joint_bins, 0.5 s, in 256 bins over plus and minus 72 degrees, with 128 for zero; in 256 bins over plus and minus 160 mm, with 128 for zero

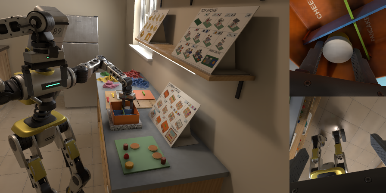R joints 153 27 -129 74 141 -104 34, 422 -197 453, 0 0 -100, 0 -100 0, 110. L joints 79 117 -98 123 -103 75 -71, 203 515 64, -3 14 -99, -98 -18 0, 50. Torso joints 386. Base. Camera 1041 -544 697, -51 78 -37, 82 57 7

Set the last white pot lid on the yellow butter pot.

128 128 128 128 128 128 128 255 128 127 127 128 127 127 129 123 128 128 128 128
